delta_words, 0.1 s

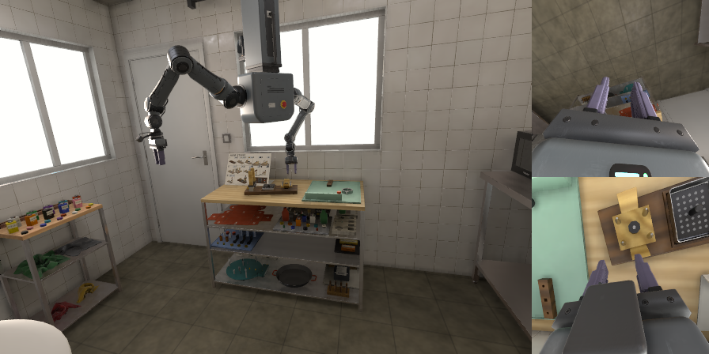R 172 516 2097, -5 90 -44, -98 4 19, 50. L -567 240 1380, 0 100 0, -68 0 74, 40. Base. Camera 655, -2 25 97, 100 7 0

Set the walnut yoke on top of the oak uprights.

R right 52 down 10 away 5 tipaway 4 cw 1 tipright 1 L right 0 B500500500
